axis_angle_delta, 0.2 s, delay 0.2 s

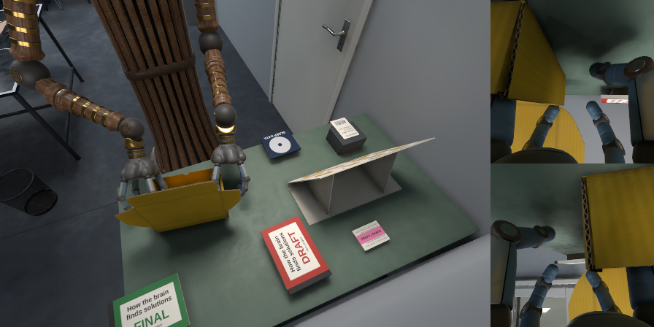R 648 -221 51, 71 -17 -68, 66 51 55, 84, tips 0 -48 179, 42 5 177, -8 56 180, -47 0 179. L 713 88 53, 68 -22 -70, -30 79 -54, 80, tips 0 48 179, 44 -15 177, -6 -52 179, -48 0 179. Base. Camera 1152 -17 849, -55 21 -81, 38 92 -2

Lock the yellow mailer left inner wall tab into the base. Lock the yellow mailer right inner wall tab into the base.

right position: 1.0 -0.6 -0.3; rotation: -0.59 0.74 -0.31 5.1; gripper: 4.3; thumb: 0.0 0.0 0.0; index: -1.0 -3.3 -0.6; middle: 1.4 -4.2 -1.2; ring: 0.0 0.0 0.0
left position: 0.8 -0.4 -0.3; rotation: 0.98 0.16 0.14 3.5; gripper: 6.8; thumb: 0.0 -0.1 0.0; index: -1.7 4.5 -0.8; middle: 1.4 1.2 -0.1; ring: 0.0 0.0 0.0
base: 0.0 0.0 0.0
